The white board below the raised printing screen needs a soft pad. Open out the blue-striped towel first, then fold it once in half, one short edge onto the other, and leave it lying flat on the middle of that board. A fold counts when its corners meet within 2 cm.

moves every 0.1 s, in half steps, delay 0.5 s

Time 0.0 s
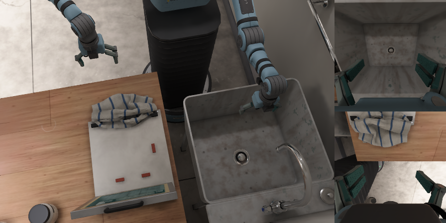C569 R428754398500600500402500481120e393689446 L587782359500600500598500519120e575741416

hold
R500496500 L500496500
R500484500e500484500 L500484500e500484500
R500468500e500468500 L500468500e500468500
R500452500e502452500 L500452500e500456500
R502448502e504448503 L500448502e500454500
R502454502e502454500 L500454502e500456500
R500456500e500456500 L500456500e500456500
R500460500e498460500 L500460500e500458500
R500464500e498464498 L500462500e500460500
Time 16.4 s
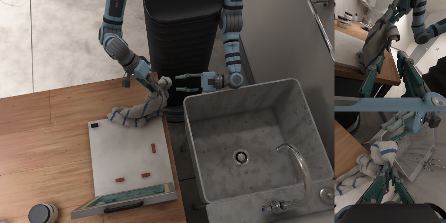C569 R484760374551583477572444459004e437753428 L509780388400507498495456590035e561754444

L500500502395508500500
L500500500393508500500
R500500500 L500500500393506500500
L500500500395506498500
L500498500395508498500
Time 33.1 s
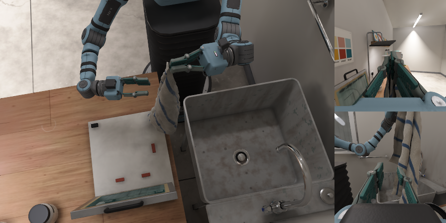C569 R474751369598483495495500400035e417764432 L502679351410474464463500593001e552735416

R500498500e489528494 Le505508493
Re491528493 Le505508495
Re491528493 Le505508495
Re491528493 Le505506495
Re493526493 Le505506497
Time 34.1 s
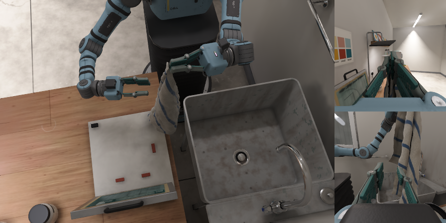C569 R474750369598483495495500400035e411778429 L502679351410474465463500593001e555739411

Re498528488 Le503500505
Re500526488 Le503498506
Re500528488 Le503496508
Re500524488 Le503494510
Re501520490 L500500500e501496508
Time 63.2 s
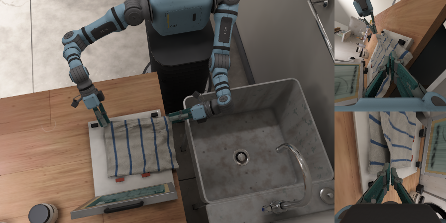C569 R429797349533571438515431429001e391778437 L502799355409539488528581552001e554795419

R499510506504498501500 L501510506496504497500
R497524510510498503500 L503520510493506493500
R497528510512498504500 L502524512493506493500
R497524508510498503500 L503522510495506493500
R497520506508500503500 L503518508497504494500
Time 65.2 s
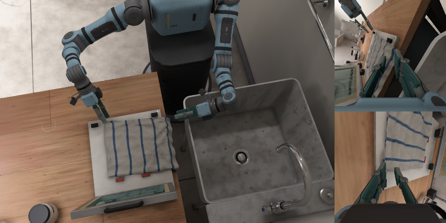C569 R426799357531582452520445419024e391778436 L510802359412547490538581545022e557798420

R513476494502520500500 L531472506
hold
R500500500
hold
L500500500
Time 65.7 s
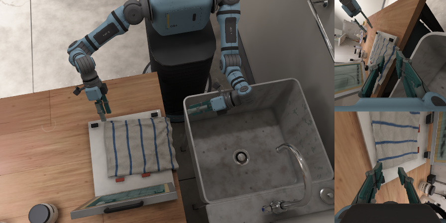C569 R430788356516582445498445417040e399784425 L524791362412547490538581545030e567795419

hold
hold
hold
R510506487501512490506
R520514474503524478513
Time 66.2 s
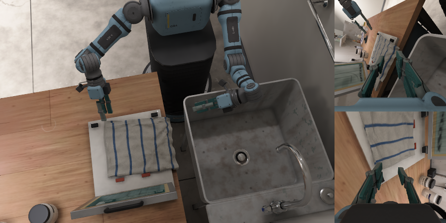C569 R431785356511582445491445417040e405786418 L528788363412547490538581545030e570793418

R525518467503528474500
R525518467505528475508
R524518469507528475500
R524518469508528473507
R524516469510528473500
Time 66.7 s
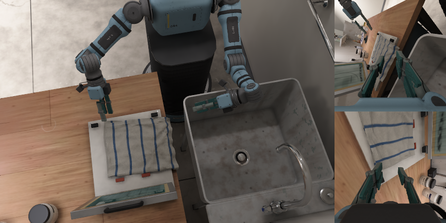C569 R432786355512582445487446417041e407787417 L528788363412547490538581545030e570793418

R524516469511526475507
R524516469513526476500
R525518467515526476507
R525516467517528478500
R527516467517528480507
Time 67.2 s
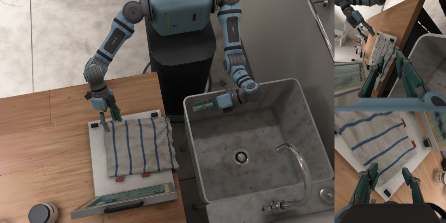C569 R438791346518583446454459421066e416791411 L528788363412547490538581545030e570793418

R527516467519528482500
R527516467522530485507
R527514467526530489500
R527514465529532496507
R527516467528534500500
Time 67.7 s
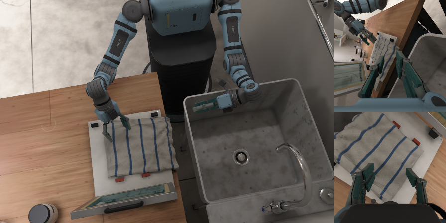C569 R445795337525585454429483431080e427791404 L528788363412547490538581545030e570793418

R524516475526532503500
R519520482519524509500
R512524487512514514500
R505528493508508515500
R502528498506504515500
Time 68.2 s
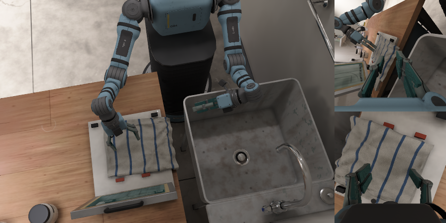C569 R452800328525592468413507452099e441782395 L528788363412547490538581545030e570793418

R500530498505502511500
R500530500
R500518500
hold
hold
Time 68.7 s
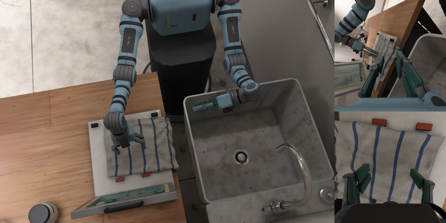C569 R457806324512597481405506470099e452771391 L528788363412547490538581545030e570793418

hold
R498508498
R497506495498500498500
R495504491496498497500
R494504487494498497500
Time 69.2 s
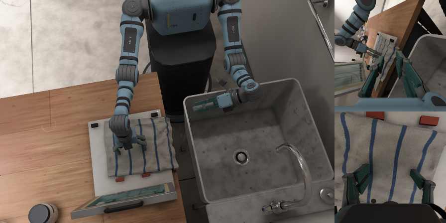C569 R457810324507598482404502471100e454772391 L528787363412547490538581545030e570793418

R494504485492498497500
R494504485490498497500
hold
R497506495
hold
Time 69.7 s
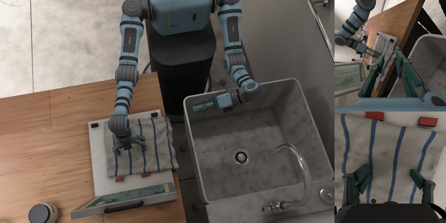C569 R456810323508598482405502470100e453771391 L528788363412547490538581545030e570793418

hold
R493506491496500497500
R490506485492500497500
R486504482490498497500
R482504483490498497500
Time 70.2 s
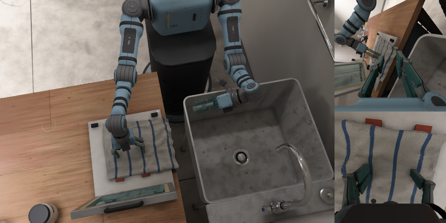C569 R456810321510597477405503469100e452773391 L528787363412547490538581545030e570793418

R478506485493498495500
R476506487492498497500
R473504488492498497500
R469504492492498497500
R471506494
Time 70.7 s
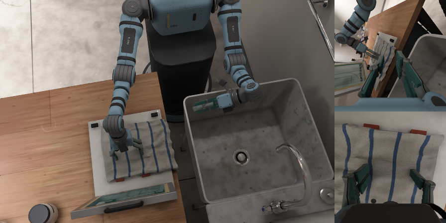C569 R454810318513595472405504468099e451772391 L528788363412547490538581545030e570793418

R474506497494500499500
R484504498
R492502497498500500500
R496488499498498500500
R497470504496498497500
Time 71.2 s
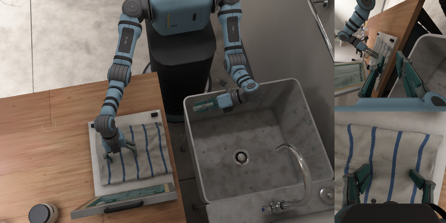C569 R447810315517593466406505466099e446772392 L528788363412547490538581545030e570793418

R494456513497498495500
R491454523494498497500
R484454540492496497500
R478454556488494496500
R475454565488494496500
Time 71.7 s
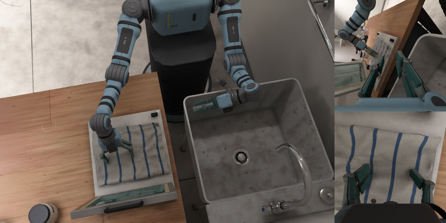C569 R445808315518592464406505465099e443773393 L528788363412547490538581545030e570793418

R472456569488494496500
R472456571488492496500
R472456573490492497500
R470458573495492495500
R470466569499492494500
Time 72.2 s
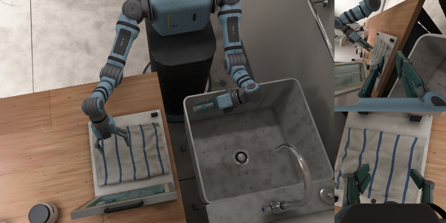C569 R441795325522587456407504463099e435781396 L528788363412547491538581545030e570793418

R468470570501492492500
R467476568503492490500
R466476570504490488500
R469478566502490488500
R482486542501494490500
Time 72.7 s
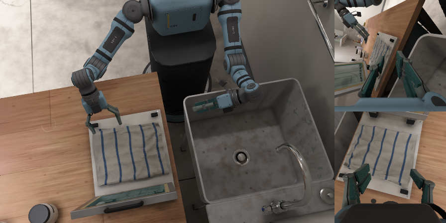C569 R433784344526582449409502458099e416785408 L528788363412547491538581545030e570793418

R494492517
R500498502
R502500498502500500500
hold
hold
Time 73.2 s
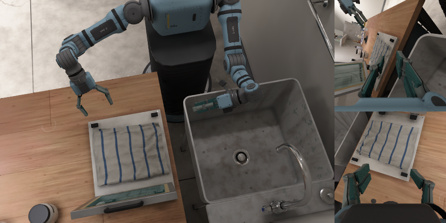C569 R424778361535580451413509452099e394774429 L528788363412547491538581545030e570793418

L500498502
hold
R500506500e500504502 L500504500
R500518500e500518502 L500518500e500518500
R500534500e498532502 L500534500e500534500
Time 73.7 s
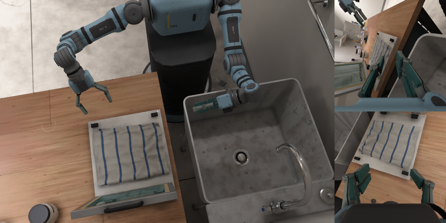C569 R424777362537580452413511451099e392772432 L528788363412547490538581545030e570793418

R500544500e497538506 L500544500e500542500
R500542502e497538504 L500542500e500542500
R500530502e503540494 L500530500e500534498
Re503524492 L502512500
hold
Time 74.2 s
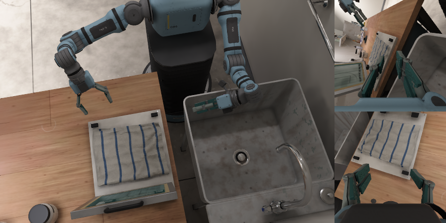C569 R424780362537580452413511451099e392773433 L528790363412547490538581545030e570794418

hold
L500500502
hold
L494500499498500500493
L473500492492504501500
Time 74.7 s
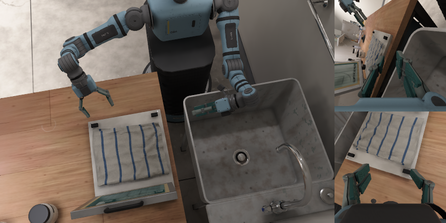C569 R424788362537580452413511451099e392783432 L528798363412547490538581545030e570804418

L448500485483510504487
L436500481477512503500
L434500479477512503493
L434500479477510503500
L434498481475510503496
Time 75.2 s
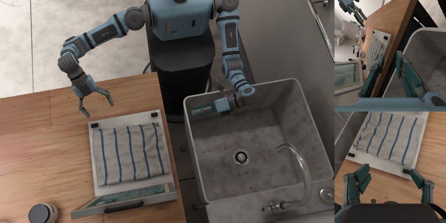C569 R424788362537580452413511451099e392782432 L527798362412547490538581544025e570804418

L434498481475510503500
L436500479478510501495
L438502481480508501500
L444506484484504502500
L449510487
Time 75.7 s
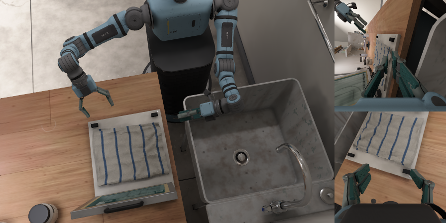C569 R424788362537580452413510451099e392782432 L510798357410543492540589523008e560800416

L457514488496500499500
L461516489
L469518492
L482520496500498500500
L498520498
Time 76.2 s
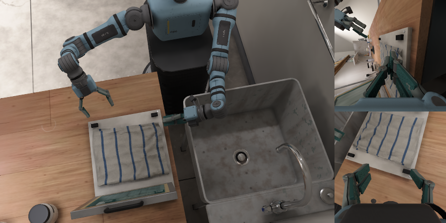C569 R424788362537580452413511451099e392782432 L493799352409540492540592504000e551793414

R502500500 L506520499
L508520501
L506520503
L504518503
L502512502
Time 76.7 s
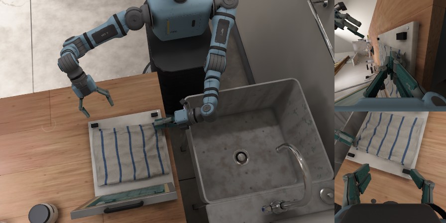C569 R424788362537580452413511451099e392782432 L485804350409540492540592504000e547788414

hold
hold
hold
hold
L504504501
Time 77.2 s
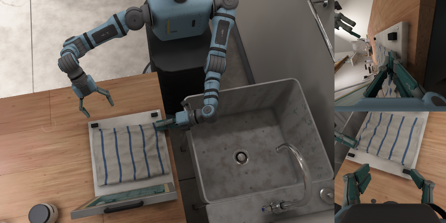C569 R424788362537580452413511451099e392783432 L487809351409540492539592504000e548792415

L506504503
L506504503
L506502503
L508488501
L510470501500500500510
L514460504502500500507
L523460507504500499518
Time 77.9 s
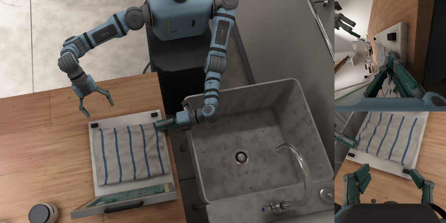C569 R424788362537580452413511451099e392783432 L487809351409540491539592503000e548793415

L539462509506498499500
L553462511508496499526
L557464514510496499500
L561462514510494499519
L563462515510496499500
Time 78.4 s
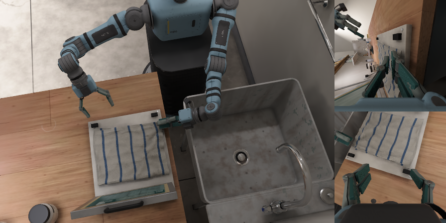C569 R424788362537580452413511451099e392783432 L490803352409540492540592505004e549793415

L563464515510496499520
L561464514510496499500
L557466514510496499500
L535478509
L512492504
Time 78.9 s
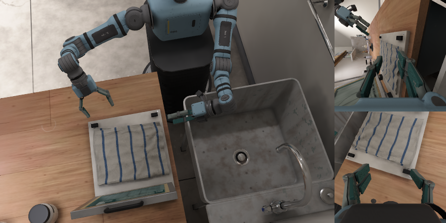C569 R424788362537580452413511451099e392783432 L505793355410542490541590514045e555795415

L502500500502502500500
L500500500
hold
hold
hold
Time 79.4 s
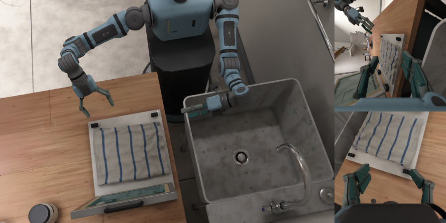C569 R424788362537580452413511451099e392783432 L517785358411544490541589521060e564794414

hold
hold
hold
hold
hold
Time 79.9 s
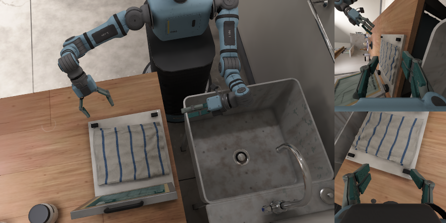C569 R424788362537580452413511451099e392783432 L517785358410544491541589522060e564793414

hold
hold
hold
hold
hold
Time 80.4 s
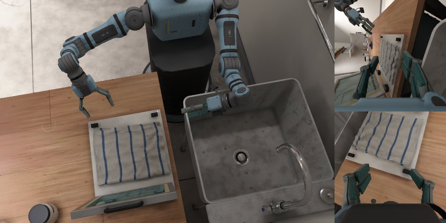C569 R424788362537580452413511451099e392783432 L517785358410544491541589522060e564793414

done
